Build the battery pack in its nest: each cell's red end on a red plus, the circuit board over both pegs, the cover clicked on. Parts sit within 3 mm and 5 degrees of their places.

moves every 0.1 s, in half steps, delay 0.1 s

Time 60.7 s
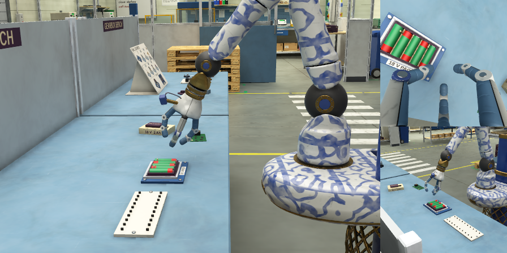C514 R487596586457589514507488599046t500469647i527515647m473516647e569482560

R532500627516500494500
R532500627516500494500
R530502625516502494500
R532504624514502491500
R530506625507500486500e491518562
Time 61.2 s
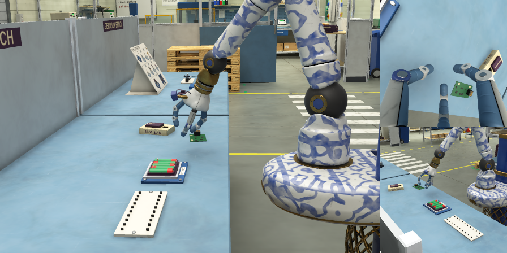C514 R495596619462589526506475597046t500469647i527515647m473516647e567484570

R530510628498498478500e488528577
R529518626485498469500e475544593
R526524623474498462500
R522528612470498460500
R519528596470498463500
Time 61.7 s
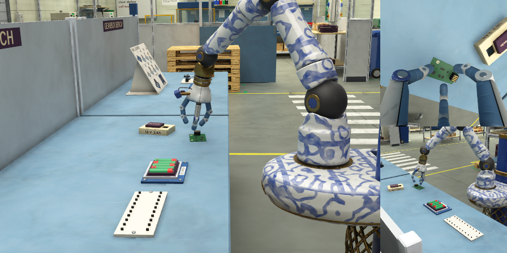C514 R502601651487599510498489599046t500469647i527515647m473516647e559498595

R512528562478500474500
R508526532490500488500
R503514510
hold
hold
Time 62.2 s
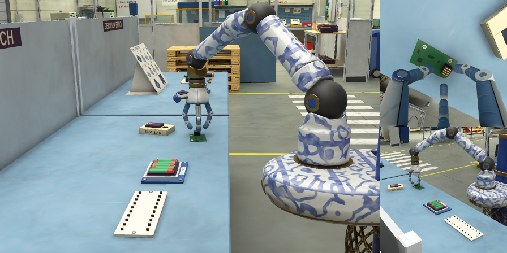C514 R504607659500600500497500600046t500469647i527515647m473516647e554509605

hold
hold
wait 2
R495510507500502500500t500505500i496498500m504497500
R495520512
R496526511t500505500i496498500m504497500
